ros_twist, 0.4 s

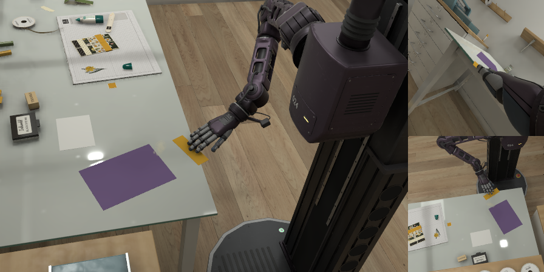R 237 -200 717, 25 9 -96, 90 36 27, 25, tips 47 87 63, 23 121 81, 4 129 85, -15 122 82, -33 103 72. Camera 592 700 1664, -24 -69 -68, -96 25 9

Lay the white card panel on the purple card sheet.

twist: {linear: {x: 0.037, y: -0.020, z: 0.043}, angular: {x: 0.00, y: 0.00, z: 0.02}}
gripper: {position: 0.023}
thumb: {thumb_x: 0.000, thumb_y: 0.000, thumb_z: 0.000}
index: {index_x: 0.000, index_y: 0.000, index_z: 0.000}
middle: {middle_x: -0.003, middle_y: 0.000, middle_z: -0.001}
ring: {ring_x: 0.000, ring_y: 0.000, ring_z: 0.000}
little: {little_x: 0.001, little_y: -0.006, little_z: 0.003}
